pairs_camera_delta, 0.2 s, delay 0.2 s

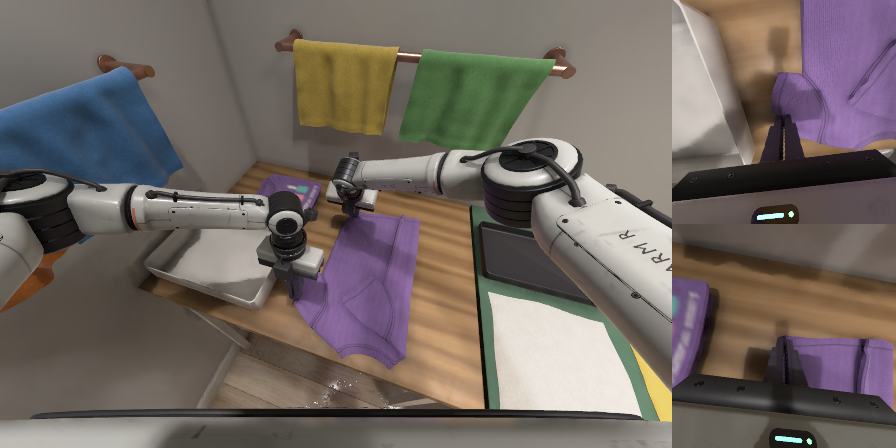R 59 -36 735, 12 26 96, 96 22 -18, 4. L -100 172 563, -5 74 67, 96 23 -18, 4. Base. Head 0 50. Camera 1337, 0 -64 -76

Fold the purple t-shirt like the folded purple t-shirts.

R: position x=+6 y=-1 z=-4 rotation rx=-0.5 ry=-0.3 rz=+0.8 grip=+2 | L: position x=+11 y=-11 z=-18 rotation rx=+0.0 ry=+0.4 rz=-0.3 grip=-1 | base forward=+0 left=+0 turn_left=+0.0
